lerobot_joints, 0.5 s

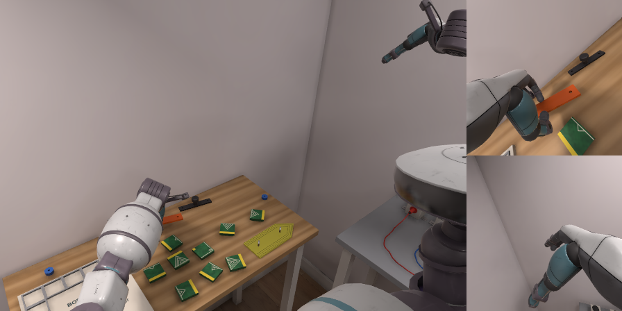R joints 32 118 22 126 63 -84 130, 573 -473 685, 79 -3 -61, 17 -95 27, 119, tips 21 -14 152, 30 130 154, 6 130 155. L joints 80 41 -64 85 45 -64 39, 870 228 62, 0 1 -100, -100 7 0, 13, tips 24 -34 133, 27 -81 135, 8 -55 80. Torso joints 509. Base. Camera -48 459 911, 73 -44 -52, -50 -87 3
{"right_j1.pos": 32.1, "right_j2.pos": 117.6, "right_j3.pos": 21.7, "right_j4.pos": 125.5, "right_j5.pos": 63.4, "right_j6.pos": -84.4, "right_j7.pos": 129.6, "right_grip.pos": 100, "right_thumb_x.pos": 21.3, "right_thumb_y.pos": -13.6, "right_thumb_z.pos": 151.9, "right_index_x.pos": 29.9, "right_index_y.pos": 129.6, "right_index_z.pos": 153.6, "right_middle_x.pos": 5.7, "right_middle_y.pos": 130.3, "right_middle_z.pos": 154.5, "left_j1.pos": 80.2, "left_j2.pos": 41.2, "left_j3.pos": -64.3, "left_j4.pos": 85.1, "left_j5.pos": 45.4, "left_j6.pos": -63.9, "left_j7.pos": 38.9, "left_grip.pos": 11, "left_thumb_x.pos": 24.5, "left_thumb_y.pos": -34.5, "left_thumb_z.pos": 133.2, "left_index_x.pos": 26.5, "left_index_y.pos": -81.0, "left_index_z.pos": 135.3, "left_middle_x.pos": 8.4, "left_middle_y.pos": -55.1, "left_middle_z.pos": 79.6, "t1.pos": 508.9, "forward.pos": 0.0, "left.pos": 0.0, "turn_left.pos": 0.0}

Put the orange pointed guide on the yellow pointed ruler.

{"right_j1.pos": 32.2, "right_j2.pos": 117.6, "right_j3.pos": 21.7, "right_j4.pos": 125.5, "right_j5.pos": 63.5, "right_j6.pos": -84.4, "right_j7.pos": 129.5, "right_grip.pos": 100, "right_thumb_x.pos": 21.2, "right_thumb_y.pos": -13.5, "right_thumb_z.pos": 151.9, "right_index_x.pos": 30.0, "right_index_y.pos": 129.5, "right_index_z.pos": 153.6, "right_middle_x.pos": 5.7, "right_middle_y.pos": 130.2, "right_middle_z.pos": 154.5, "left_j1.pos": 81.5, "left_j2.pos": 40.7, "left_j3.pos": -66.1, "left_j4.pos": 86.7, "left_j5.pos": 67.8, "left_j6.pos": -56.9, "left_j7.pos": 1.9, "left_grip.pos": 0, "left_thumb_x.pos": 25.4, "left_thumb_y.pos": -43.9, "left_thumb_z.pos": 129.8, "left_index_x.pos": 28.0, "left_index_y.pos": -71.7, "left_index_z.pos": 131.3, "left_middle_x.pos": 8.4, "left_middle_y.pos": -55.1, "left_middle_z.pos": 79.5, "t1.pos": 508.0, "forward.pos": 0.1, "left.pos": 0.0, "turn_left.pos": 0.0}
